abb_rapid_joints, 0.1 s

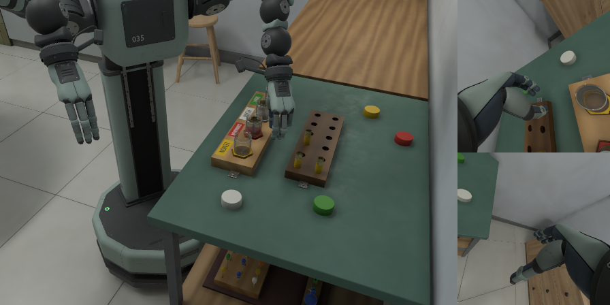R joints 152 51 46 117 62 -4 -29, 492 -264 231, 0 0 -100, 100 0 0, 81, tips 13 -10 103, 18 89 104, 3 90 105, -11 90 102. L joints 137 25 31 109 24 2 -30, 546 144 122, -1 0 -100, -95 32 1, 32, tips 12 -17 105, 20 -62 106, 5 -62 106, -9 -34 55. Torso joints 668. Base. Camera 1187 -352 667, -68 40 -61, 48 87 3
T_ROB_R: MoveAbsJ [152.1,50.6,46.0,116.7,61.7,-3.6,-29.1], vmax, fine, tool0;
T_ROB_R: g_MoveTo 80.6;
T_ROB_R: Set_thumb [12.5,-10.3,103.3];
T_ROB_R: Set_index [17.8,89.0,104.3];
T_ROB_R: Set_middle [3.3,89.6,105.3];
T_ROB_R: Set_ring [-10.6,89.9,102.2];
T_ROB_L: MoveAbsJ [136.7,25.0,31.0,109.0,24.4,2.3,-30.2], vmax, fine, tool0;
T_ROB_L: g_MoveTo 32.0;
T_ROB_L: Set_thumb [12.3,-17.0,104.5];
T_ROB_L: Set_index [20.0,-61.6,105.6];
T_ROB_L: Set_middle [5.0,-61.7,105.6];
T_ROB_L: Set_ring [-8.7,-33.7,55.3];
Set_torso [668.0];
Set_base [0.0,0.0,0.0];

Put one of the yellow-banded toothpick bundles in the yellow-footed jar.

T_ROB_R: MoveAbsJ [152.1,50.6,46.0,116.7,61.7,-3.6,-29.0], vmax, fine, tool0;
T_ROB_L: MoveAbsJ [138.9,32.3,26.1,112.2,25.4,5.0,-31.9], vmax, fine, tool0;
T_ROB_L: g_MoveTo 32.3;
T_ROB_L: Set_thumb [12.4,-16.9,104.5];
T_ROB_L: Set_index [20.0,-61.7,105.5];
T_ROB_L: Set_middle [5.0,-61.8,105.5];
T_ROB_L: Set_ring [-8.7,-33.7,54.8];
Set_base [-0.1,0.1,0.0];
